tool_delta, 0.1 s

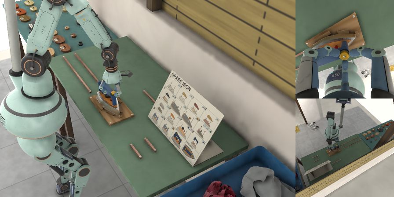R -177 1116 1412, 0 100 0, -44 0 -90, 27, tips 0 -22 132, 18 11 132, -19 12 133. Base. Camera 1246, 0 63 78, 100 0 0

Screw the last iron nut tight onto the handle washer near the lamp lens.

R500500500500500445501t500500500i501500500m500500500 B500500500
